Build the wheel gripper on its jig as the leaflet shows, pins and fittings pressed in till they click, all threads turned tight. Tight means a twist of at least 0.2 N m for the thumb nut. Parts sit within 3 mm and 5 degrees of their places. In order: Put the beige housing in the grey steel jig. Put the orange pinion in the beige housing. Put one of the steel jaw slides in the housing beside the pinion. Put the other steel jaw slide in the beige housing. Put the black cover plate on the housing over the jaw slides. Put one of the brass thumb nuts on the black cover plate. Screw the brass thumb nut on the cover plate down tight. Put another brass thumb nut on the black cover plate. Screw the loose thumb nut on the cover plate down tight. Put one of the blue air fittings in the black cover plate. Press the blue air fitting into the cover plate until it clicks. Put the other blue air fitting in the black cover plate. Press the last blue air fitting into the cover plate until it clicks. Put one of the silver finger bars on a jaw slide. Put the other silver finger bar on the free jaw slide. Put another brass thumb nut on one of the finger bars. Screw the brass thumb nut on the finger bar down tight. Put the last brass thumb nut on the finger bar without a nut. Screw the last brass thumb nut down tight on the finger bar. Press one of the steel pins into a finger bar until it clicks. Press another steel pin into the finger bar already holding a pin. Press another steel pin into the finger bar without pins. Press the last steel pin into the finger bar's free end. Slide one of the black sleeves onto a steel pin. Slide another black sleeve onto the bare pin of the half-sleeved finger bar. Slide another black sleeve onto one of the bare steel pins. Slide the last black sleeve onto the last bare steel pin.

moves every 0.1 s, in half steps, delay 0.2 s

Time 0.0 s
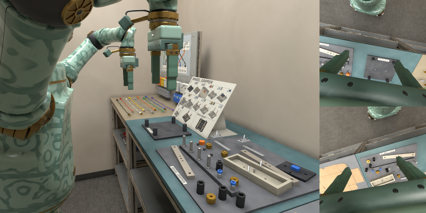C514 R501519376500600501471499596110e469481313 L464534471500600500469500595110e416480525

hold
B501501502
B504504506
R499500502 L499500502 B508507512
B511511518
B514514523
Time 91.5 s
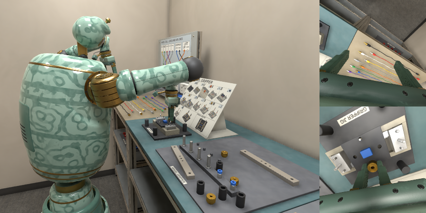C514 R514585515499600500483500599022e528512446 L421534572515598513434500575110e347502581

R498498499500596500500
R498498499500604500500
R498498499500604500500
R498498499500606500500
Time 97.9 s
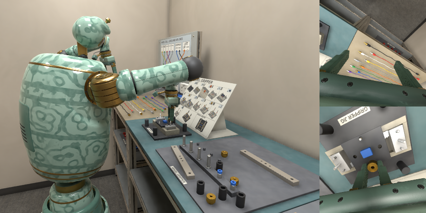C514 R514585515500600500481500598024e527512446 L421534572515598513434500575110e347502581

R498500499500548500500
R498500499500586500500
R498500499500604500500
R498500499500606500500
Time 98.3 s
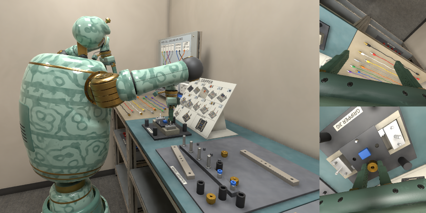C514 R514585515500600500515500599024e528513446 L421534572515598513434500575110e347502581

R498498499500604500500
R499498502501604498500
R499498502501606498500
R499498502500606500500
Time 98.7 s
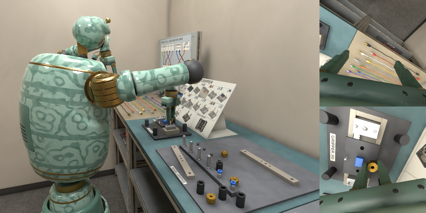C514 R514585515500600499580501560024e528515446 L421534572515598513434500575110e347502581

R499498502500606500500
R499498502501606498500
R499498502503606499500
R499498502503604499500
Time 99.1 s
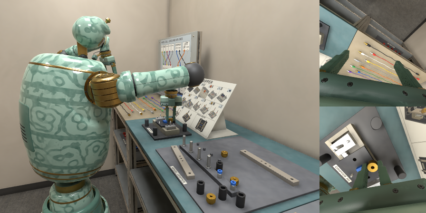C514 R513585515500600499599500485023e529518446 L421534572515598513434500575110e347502581

R501498503501604498500
R501498503500606500500
R501498503501606498500
R501498503501606498500
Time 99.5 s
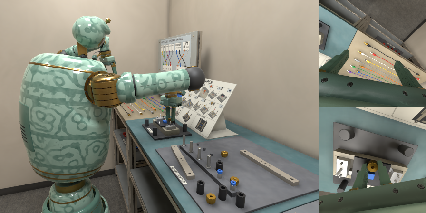C514 R513585515499600499559500420023e529521445 L421534572515598513434500575110e347502581

R502498501501606498500
R502498501501606498500
R502498501501604498500
R500498500500604500500
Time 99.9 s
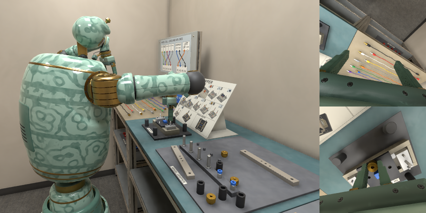C514 R513585515500600499485499401023e530525445 L421534572515598513434500575110e347502581

R500498500500606500500
R499498502500606500500
R499498502502604501500e500530500
R499498502502594501500
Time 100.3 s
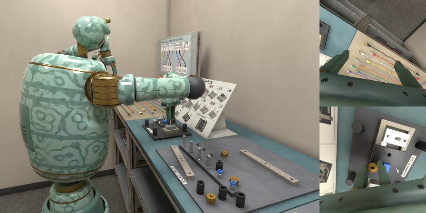C514 R514586515500600499419499441022e530530445 L421534572515598513434500575110e347502581

R499498502500558500500
hold
hold
R499498502502500501510
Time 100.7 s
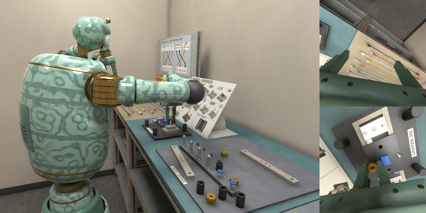C514 R514586515500600499402499482022e530534445 L421534572515598513434500575110e347502581

R500498500502500501509
R496498499500498500500
R494498498500472500500
R494498498500430500500
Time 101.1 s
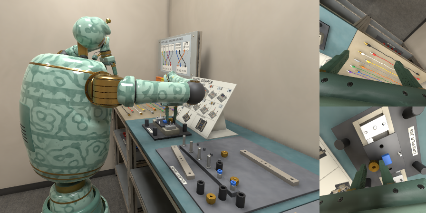C514 R514585515500600500402500482031e530534445 L422534572515598513434500575110e347502581

R497500497497402501500
R497500495497392501500
R499500491498392499500
R502504492500392500500
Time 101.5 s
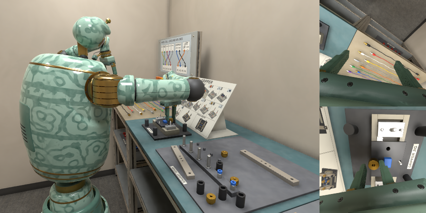C514 R513585516499600500430500429031e530530445 L421534573515598513434500575110e347502581

R503504497498392499500
R503504499498392499500
R500498500500394500500
R498498499502394501500
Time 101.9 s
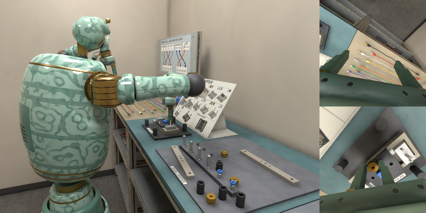C514 R514586515500600499502499400031e530525445 L421534572515598513434500575110e347502581

R498498499500394500500
R501498498500396500500
R500498500500396500500
R499500497500396500500
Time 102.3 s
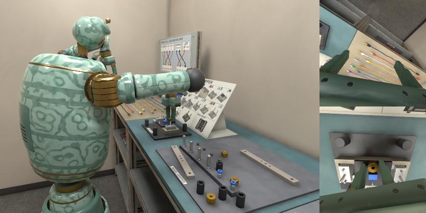C514 R514585515500600499572500431031e529521445 L421534572515598513434500575110e347502581

R500498500500394500500
R501498498500394500500
R501498492499396502500
R497500491499396502500
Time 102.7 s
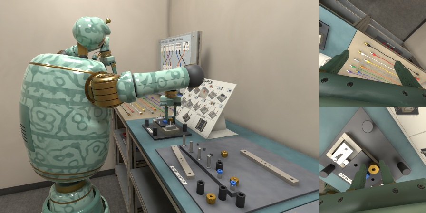C514 R514585516500600500600500503031e529517446 L421534573515598513434500575110e347502581

R496500494500394500500
R497500497498394499500
R498500493498422499500
R501500490497462501500
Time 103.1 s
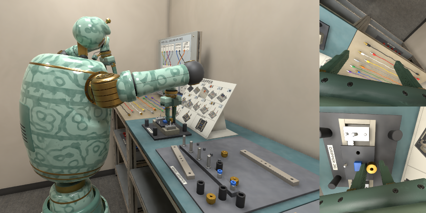C514 R513585516500600500570500572031e528515446 L421534573515598513434500575110e347502581

hold
hold
R504500489498498499469
hold
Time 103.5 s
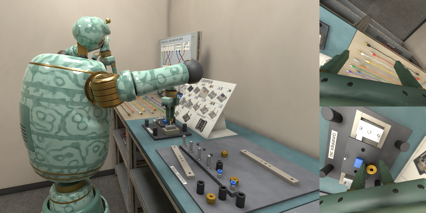C514 R513585516499600501557500582031e528514446 L421534573515598513434500575110e347502581

R503500490
hold
hold
R506500496498528499500
R506500496498572499500
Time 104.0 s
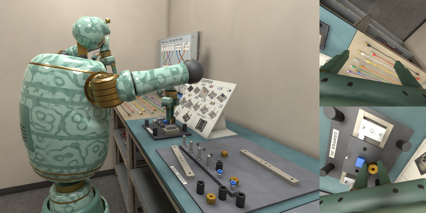C514 R513585515499600501556500583022e528514446 L421534572515598513434500575110e347502581

R506500496498600499500
R504500495498608499500
R502500494498608499500
R502500492498608499500
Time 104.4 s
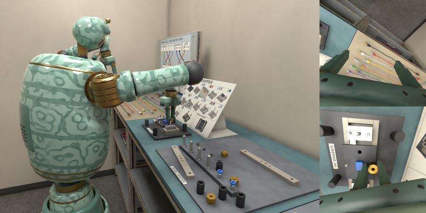C514 R513585516499600501590500544022e529517446 L421534572515598513434500575110e347502581

R500498494498608499500
R498498493497608501500
R498498493497608501500
R496498494497608501500
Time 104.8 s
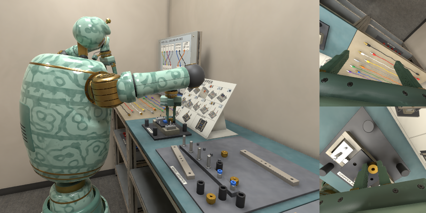C514 R514586516500600501595500468022e529519445 L422534572515598513434500575110e347502581

R496498494499608502500
R495498496500608500500
R495498496500608500500
R492498498500606500500
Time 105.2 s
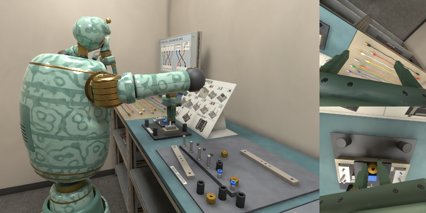C514 R514586515500600500544500410022e530523445 L422534572515598513434500575110e347502581

R492498499499598502500
R493498502501582503500
R493498502501572503500
R493498502502570501500
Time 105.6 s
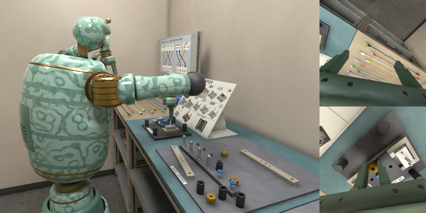C514 R514586514500600499473499404022e530527445 L422534572515598513434500575110e347502581

R493498502502554501500
R494498504502528501500
hold
hold
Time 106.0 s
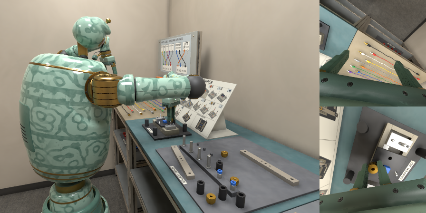C514 R514586514500600499438500422022e530529445 L422534572515598513434500575110e347502581

R497498501500500500500
hold
hold
hold
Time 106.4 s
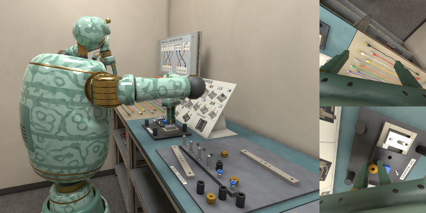C514 R514586514501600499438500422022e530528445 L421534572515598513434500575110e347502581

hold
R498498499500500500500
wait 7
R499498497500500500510
hold
hold
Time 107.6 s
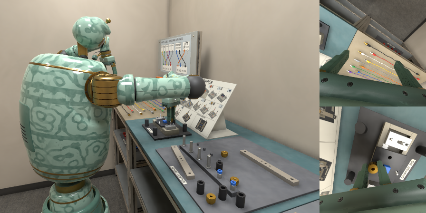C514 R514586514501600499438500422031e530528445 L421534572515598513434500575110e347502581

hold
R497496497
R496478499501506503500
R497458497501504503500
R505454483499492502500
R520468464499480502500
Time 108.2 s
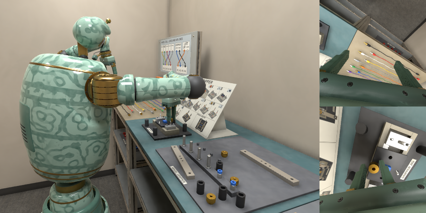C514 R514583514500600500436500423032e530526444 L422534572515598513434500575110e347502581

R532486447500470500500
R537498436498466499500
R538502434497464501500
R539502437499464502500
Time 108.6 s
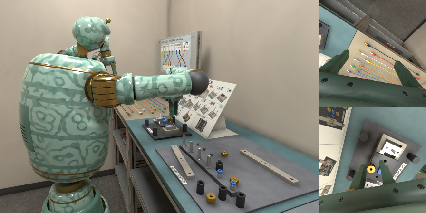C514 R520578504500600500453500412032e532523433 L421534572515598513434500575110e347502581

R540504435500464500500
R540504435498464499500
R538502434498464499500
R539502437498466499500
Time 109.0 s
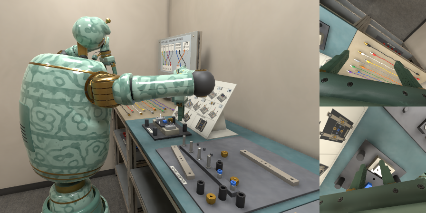C514 R528578492499600500475499403032e533522419 L421534572515598513434500575110e347503581

R540504435498466499500
R540504435500464500503
R538502434500464500500
R537502436498464499500
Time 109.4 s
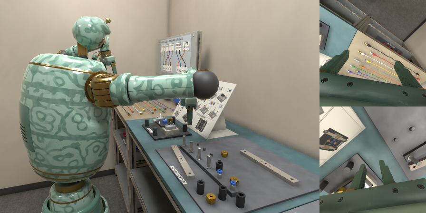C514 R536579478500600499501499400032e531522405 L421534572515598513434500575110e347503581

R539504437498464499500
R540502435500464500500
R540502435500464500500
R540502435500464500500
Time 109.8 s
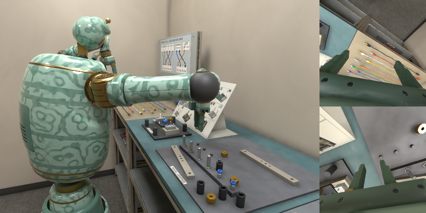C514 R545580464500600499528499404035e528522393 L421534572515598513434500575110e347502581

R537504436498464499500
R537504436498466499500
R539502437500466500500
R539504437500464500500
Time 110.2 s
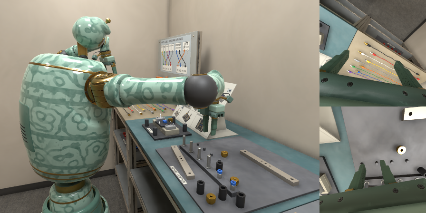C514 R553581450500600498553499415035e523524384 L421534572515598513434500575110e347502581

R536506440498464499500
R532510447498468499500
R522522465500480500500
R510530482500492500500
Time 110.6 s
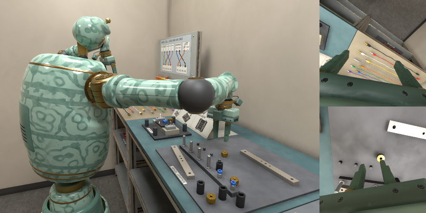C514 R561582437500600498573499432035e520525378 L421534572515598513434500575110e347502581

R502522492
hold
hold
hold
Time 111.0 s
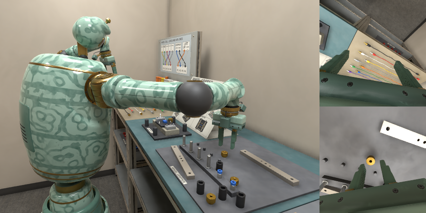C514 R563587433500600498577499436035e519526377 L421534572515598513434500575110e347502581

hold
hold
R499498502
hold
R500500500
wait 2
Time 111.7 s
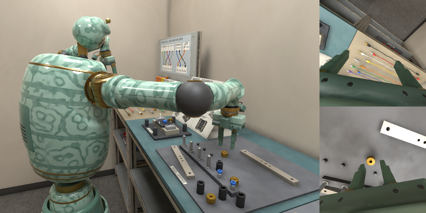C514 R563587433500600498577499436035e519526377 L421534572515598513434500575110e347502581

R497514503
R494528506502502501500
R494532504
R497528501
R497518501
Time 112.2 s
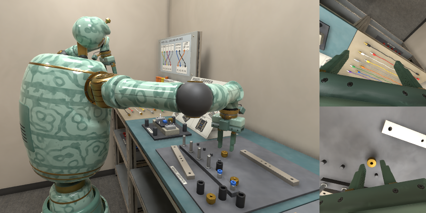C514 R563591434500600499577499436035e520527378 L421534572515598513434500575110e347502581

hold
hold
R501498498501500498465
hold
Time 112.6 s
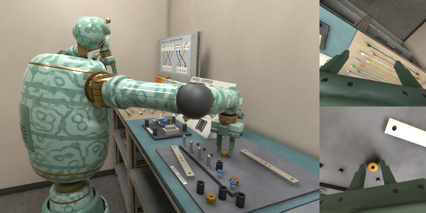C514 R562594434500600499576499436035e520528378 L421534572515598513434500575110e347502581

hold
hold
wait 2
R497476501
R494454506500498500500
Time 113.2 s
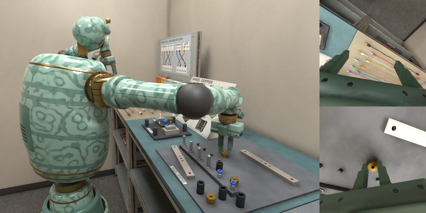C514 R562594434500600499577499436022e520528377 L421534572515598513434500575110e347502581

R483450520500488500500
R470460535499478502500e509480511
R457472549499468502500
R450480558500464500500
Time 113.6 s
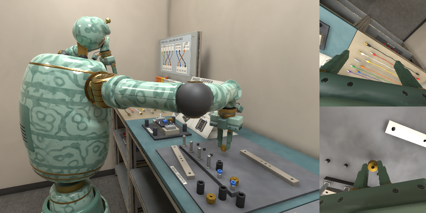C514 R560586437501600499580499440022e520525378 L421534572515598513434500575110e347502581

R445484560500462500500
R444484562502462501500
R444486562501464503500
R445486560499464502500
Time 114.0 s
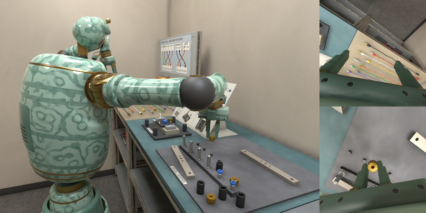C514 R549582450501600499593499464022e523522384 L421534572515598513434500575110e347502581

R447486561500462500500
R446484563502462501500
R444484562502462501500
R445486560500462500500
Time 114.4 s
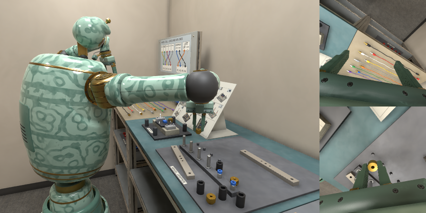C514 R538579463500600499600500491022e528519394 L421534572515598513434500575110e347502581

R447486561500462500500
R447484561500464500500e512476562
R444484562501464503500
R445484560501462503500
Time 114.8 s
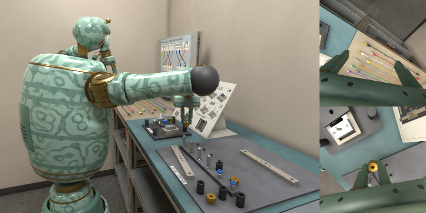C514 R526576477500600499598500519022e531515407 L421534572515598513434500575110e347502581

R447486561500462500500
R446486563500462500500
R446484563502462501500
R447484561502464501500
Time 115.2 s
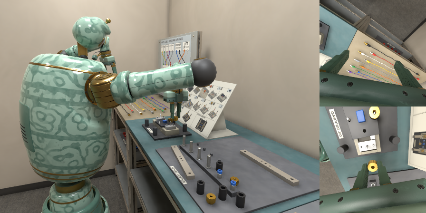C514 R515573491500600499589500546022e531512423 L421534572515598513434500575110e347502581

R448488557500464500500
R451496554500464500500
R461514544502472501500
R473532531502482501500
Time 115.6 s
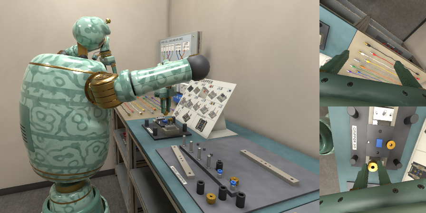C514 R504570504500600499573501569022e529509439 L421534572515598513434500575110e347502581

R486542517
R494542504
R498528499500498500500
hold
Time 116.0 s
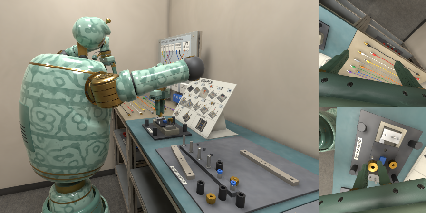C514 R499577510500600500565500576022e528513445 L421534572515598513434500575110e347503581

hold
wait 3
R501498498
hold
hold
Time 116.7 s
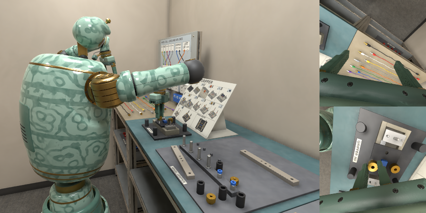C514 R499580510500600500564500577022e528514445 L421534572515598513434500575110e347503581

hold
R498500499
R498504499502502501500
R498508499
R498510499
R498510499
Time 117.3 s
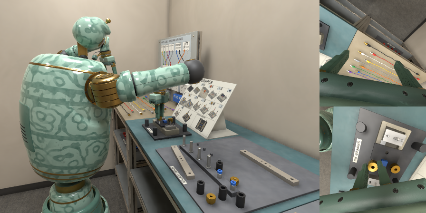C514 R498581510500600500565500576022e529515445 L421534572515598513434500575110e347503581

R498510499
R500508500
R500508500
R500506500
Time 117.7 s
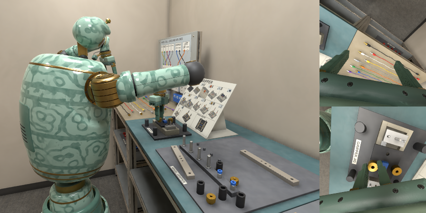C514 R498583510500600500565500576022e529516445 L421534572515598513434500575110e347503581

R500498500
hold
hold
hold
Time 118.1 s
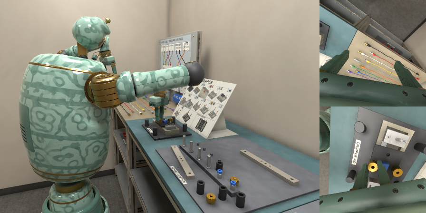C514 R498583510499600500565500576022e529516445 L421534572515598513434500575110e347503581

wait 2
R500498500500544500500
R500498500500590500500
R500498500502608501500
R500498500502608501500
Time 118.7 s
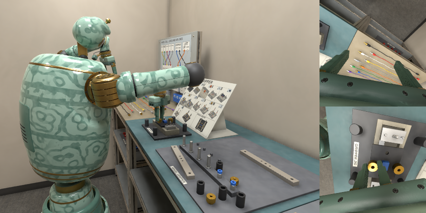C514 R498584510499600500585500552022e529518445 L421534572515598513434500575110e347503581

R500498500500608500500
R500498500500608500500
R500498500500608500500
R500498500500608500500
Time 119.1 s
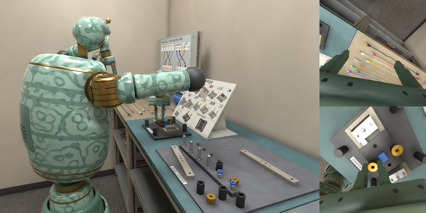C514 R498584510500600500594501465022e530522445 L421534572515598513434500575110e347503581

R500498500502608501500
R500498500502608501500
R500498500499608502500
R500498500501608503500
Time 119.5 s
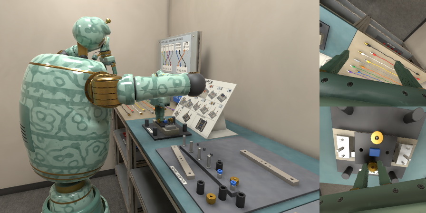C514 R499584510500600500548500412022e530527444 L421534572515598513434500575110e347503581

R497498501502608501500
R498498499500608500500
R497498501501608503500
R497498501501608503500
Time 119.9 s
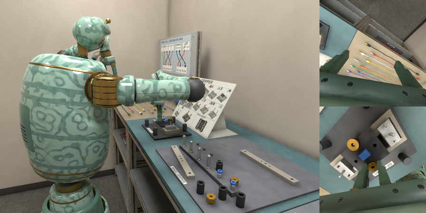C514 R499584509500600500470500405022e530533445 L421534572515598513434500575110e347503581

R497498501502608501500
R497498501502600501500
R497498501501562503500
R499498502502522501500
